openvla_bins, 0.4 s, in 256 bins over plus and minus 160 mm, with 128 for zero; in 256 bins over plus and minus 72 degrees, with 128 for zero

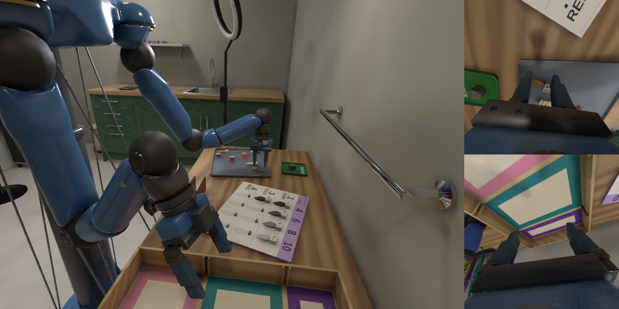R -38 200 422, 40 90 19, 40 -35 85, 94. L 130 42 1107, -2 92 40, -99 -8 13, 38. Base. Camera 540, 2 -92 -39

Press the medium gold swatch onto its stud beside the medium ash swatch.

128 128 128 128 128 128 255 126 104 185 129 71 103 103 128 128 128
